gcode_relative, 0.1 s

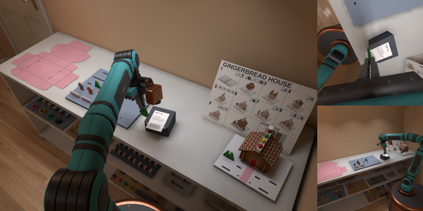R 479 19 178, -8 -21 -97, 94 -35 0, 5. Camera -227 -277 959, 66 21 -72, 25 -97 -5

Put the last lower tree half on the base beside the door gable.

G91 G1 X-9.5 Y-23.9 Z-0.5 A-0.1 B0.0 C-0.2 S0.1
